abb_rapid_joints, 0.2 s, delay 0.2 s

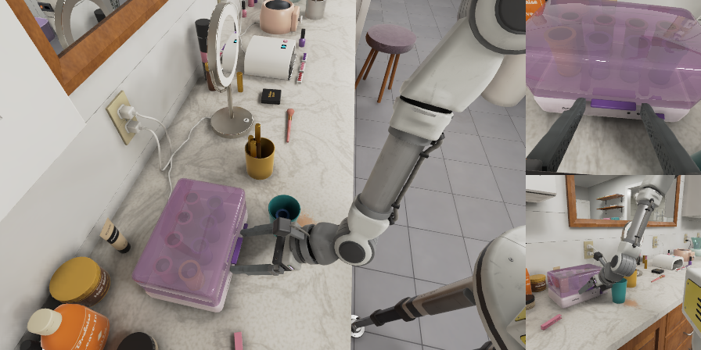R joints -20 66 26 115 4 -51 151, 439 408 922, 57 58 -58, 71 -70 0, 72. Torso joints 442. Camera 223 501 1484, 51 -34 -79, -54 -84 1
MoveAbsJ [-19.8,66.2,26.1,115.3,3.5,-51.4,150.5], vmax, fine, tool0;
g_MoveTo 71.9;
Set_torso [442.2];

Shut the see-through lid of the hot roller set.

MoveAbsJ [-19.3,63.2,26.5,118.2,5.4,-49.8,150.2], vmax, fine, tool0;
